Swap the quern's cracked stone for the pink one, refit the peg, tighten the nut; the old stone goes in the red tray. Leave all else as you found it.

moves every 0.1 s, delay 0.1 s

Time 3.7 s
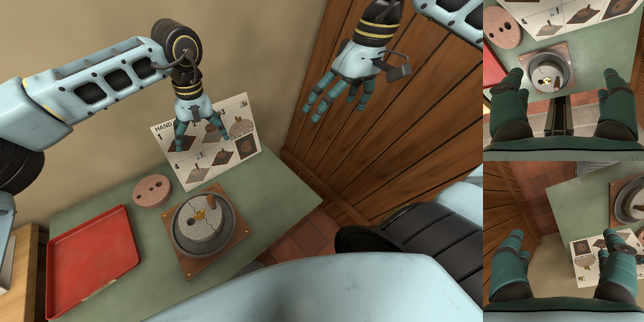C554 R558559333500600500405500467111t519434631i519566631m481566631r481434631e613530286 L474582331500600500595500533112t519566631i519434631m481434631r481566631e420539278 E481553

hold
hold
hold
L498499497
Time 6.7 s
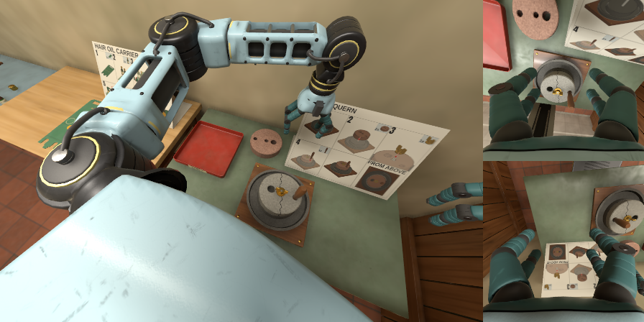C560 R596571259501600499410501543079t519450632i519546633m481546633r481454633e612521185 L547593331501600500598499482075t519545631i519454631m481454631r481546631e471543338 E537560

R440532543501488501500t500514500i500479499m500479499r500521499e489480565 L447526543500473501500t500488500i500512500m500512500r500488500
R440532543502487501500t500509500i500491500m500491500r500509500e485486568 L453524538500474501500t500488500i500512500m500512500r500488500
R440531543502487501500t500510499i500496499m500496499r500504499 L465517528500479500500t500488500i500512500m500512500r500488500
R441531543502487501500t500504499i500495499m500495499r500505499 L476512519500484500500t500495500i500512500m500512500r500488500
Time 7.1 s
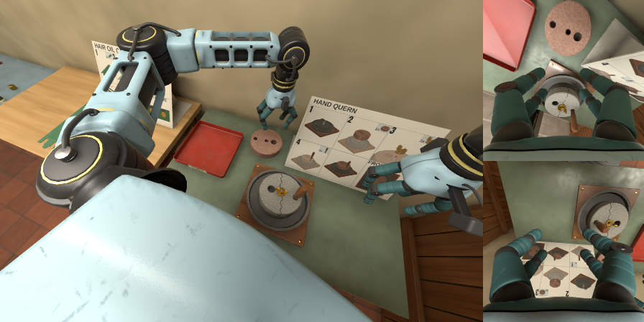C560 R574583276501600498404502528056t519462632i519535632m481535632r481465631e609513207 L528603347500600500598500517046t519529631i519467631m481468631r481533631e453547339 E537560

R441532543501488502500t500505500i500495500m500495500r500505500 L488506509t500495500i500505500m500505500r500495500
R444533541502488502500t500505500i500495500m500495500r500505500 L495502504t500497500i500506500m500506500r500495500
R453537534502488501500t500502500i500496500m500496500r500504500 Lt500493499i500508498m500508498r500492498
R465539525502488501500t500510498i500486497m500486497r500514497 Lt500499500i500502500m500502500r500498500
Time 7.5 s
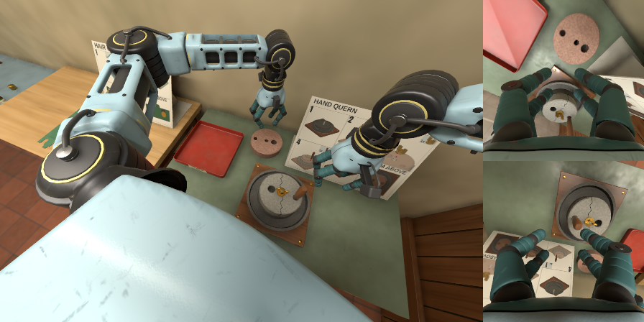C560 R555594291501600498401501514047t519468631i519532631m481532631r481468631e600514231 L524606351501600500596500528031t519523631i519476631m481476631r481524631e448549338 E537560

R479534514502490501500t500501500i500499500m500499500r500501500 Lt500493498i500511497m500511497r500489497
R491526506502493501500t500507499i500491498m500491498r500509498 Lt500502501i500498501m500498501r500501501
R498515501t500497501i500505501m500505501r500495501
Lt500504501i500495501m500495501
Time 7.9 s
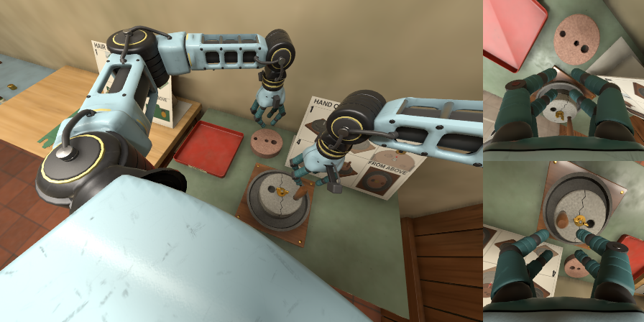C560 R548605296500600499400500503035t519473630i519525630m481525630r481475630e594520242 L524606351500600500596500528021t519519631i519482630m481482630r481518630e448549338 E537560

R500501499501499500500
R500500499
Lr500501500
Rr500499500
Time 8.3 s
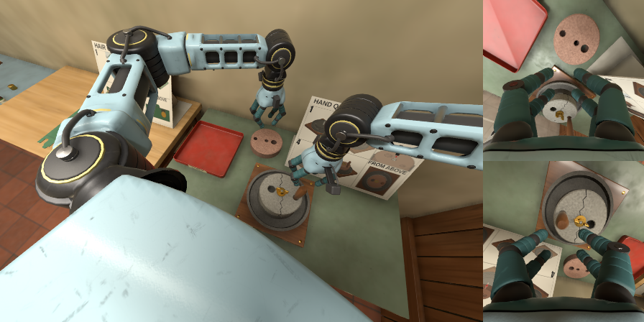C560 R548606296500600500400500502043t519470631i519529631m481529631r481471631e594520243 L524605351500600500596500527028t519522631i519478631m481478631r481521631e448549338 E537560

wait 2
R501499497 L501499497
hold
L500498497
hold
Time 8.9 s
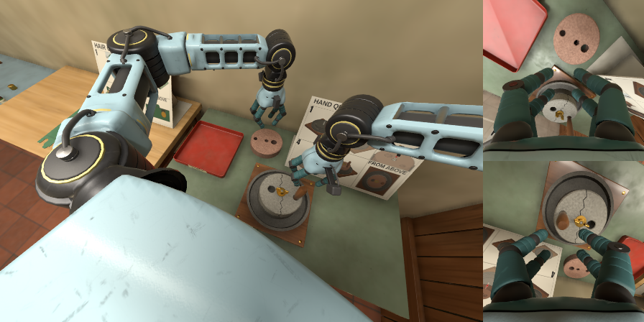C560 R548606296500600500400500502043t519470631i519529631m481529631r481470631e594520243 L524605351500600500596500527028t519522631i519478631m481478631r481522631e448549338 E537560

L500499498
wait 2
R500504498t500501500
R501509498i500499500m500499500r500501500
R501517498t500505499i500493499m500493499r500507499
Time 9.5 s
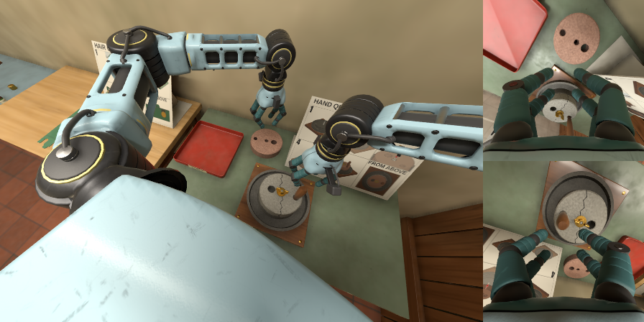C560 R548606296500600500400500502043t519470631i519529631m481529631r481470631e594520243 L524605351500600500596500527028t519522631i519478631m481478631r481522631e448549338 E537560

R501523498t500502500i500498500m500498500r500502500
R501526498t500503499i500495499m500495499r500505499
R500524498t500499500i500501500m500501500r500499500
R500521499t500503499i500495499m500495499r500505499
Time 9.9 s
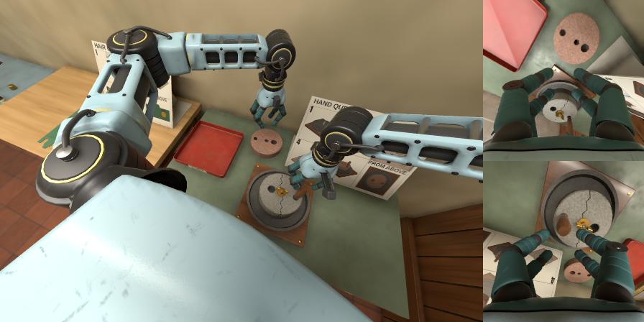C560 R548613296500600500400500502036t519473631i519526631m481526631r481474630e594523245 L524605351500600500596500527028t519522631i519478631m481478631r481522631e448549338 E537560

R500516499t500503501i500497501m500497501r500503501
Rt500511501i500490501m500490501r500510501
R500504498t500510501i500491501m500491501r500510501
Rt500502499i500497499m500497499r500503499
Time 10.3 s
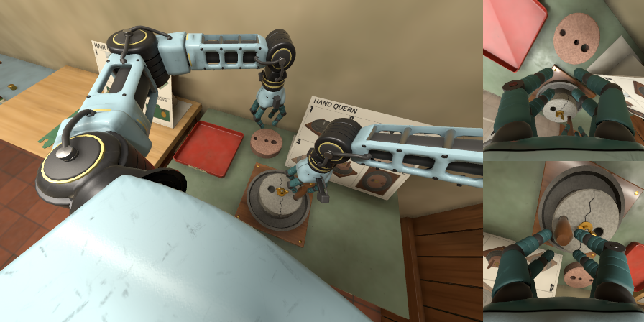C560 R548619296500600500400500502028t519477631i519522631m481522631r481478631e594526247 L524605351500600500596500527028t519522631i519478631m481478631r481522631e448549338 E537560

Rt500503498i500493497m500494498r500505498
Rt500502498i500493497
R501499499t500506499i500491498m500494499r500506499
R500494499
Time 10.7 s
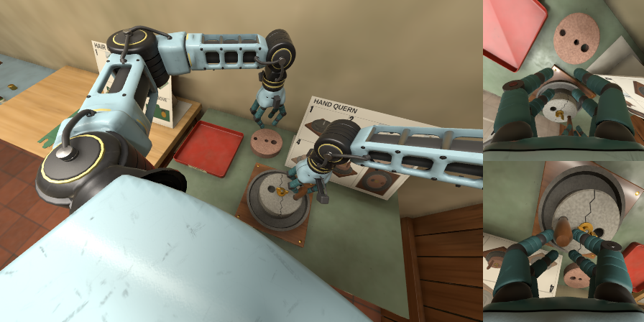C560 R548620295500600500400500502022t519480631i519518631m481516630r481484630e594526247 L524605351500600500596500527028t519522631i519478631m481478631r481522631e448549338 E537560

R500486499 L500499498t500499500i500501500m500501500r500498500
R500473498 L501500493r500499500
R501462498 L503501486r500498500
R505455495 L506504473t500499500r500500499
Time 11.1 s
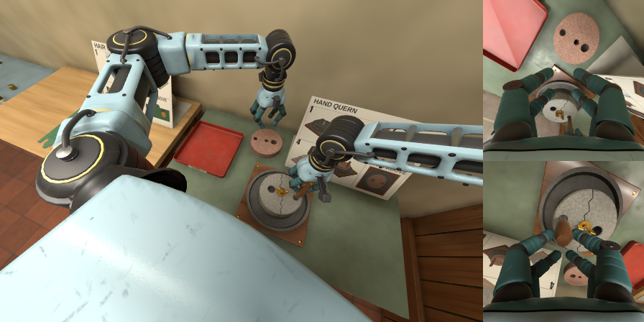C560 R548616295500600500400500502021t519481631i519518631m481511629r481489629e594525245 L524605350500600500596500528027t519522631i519478631m481478631r481521631e448549338 E537560

R512455489 L509506461500499501500r500498500
R528466478e518483466 L512509447t500499500i500501500m500501500r500499500
R543480467 L515511436
R555491458 L516513429t500496499i500506499m500506499r500495499e524502502
